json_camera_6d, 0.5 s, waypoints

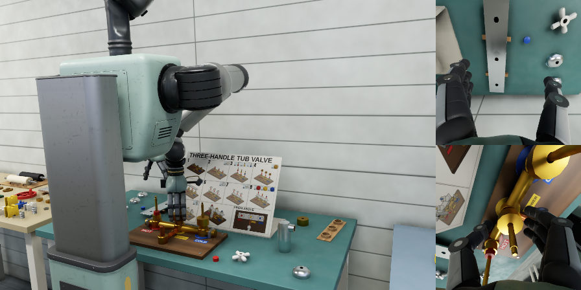R -147 253 1319, 4 99 11, 7 10 -99, 56, tips 0 -37 145, 23 36 146, 0 36 147, -23 36 146. L -271 153 1618, 4 98 18, -85 -6 52, 126, tips 0 76 145, 23 -73 146, 0 -74 147, -23 -75 147. Base. Camera 545, -4 -99 -17
{"right": {"position": [-0.147, 0.253, 1.319], "rotation": [0.997, -0.046, 0.069, 0.073, 0.105, -0.992], "gripper": 0.056, "thumb": [0.000, -0.037, 0.145], "index": [0.023, 0.036, 0.146], "middle": [0.000, 0.036, 0.147], "ring": [-0.023, 0.036, 0.146]}, "left": {"position": [-0.271, 0.153, 1.618], "rotation": [-0.525, 0.170, -0.834, -0.850, -0.059, 0.524], "gripper": 0.126, "thumb": [0.000, 0.076, 0.145], "index": [0.023, -0.073, 0.146], "middle": [0.000, -0.074, 0.147], "ring": [-0.023, -0.075, 0.147]}, "base": [0.000, 0.000, 0.000]}

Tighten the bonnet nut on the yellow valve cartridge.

{"right": {"position": [-0.147, 0.254, 1.314], "rotation": [0.451, -0.158, 0.879, 0.889, -0.014, -0.458], "gripper": 0.057, "thumb": [0.000, -0.039, 0.145], "index": [0.023, 0.036, 0.146], "middle": [0.000, 0.036, 0.147], "ring": [-0.023, 0.036, 0.146]}, "left": {"position": [-0.271, 0.153, 1.618], "rotation": [-0.525, 0.170, -0.834, -0.850, -0.060, 0.523], "gripper": 0.126, "thumb": [0.000, 0.075, 0.145], "index": [0.023, -0.074, 0.146], "middle": [0.000, -0.074, 0.147], "ring": [-0.023, -0.074, 0.147]}, "base": [0.000, 0.000, 0.000]}
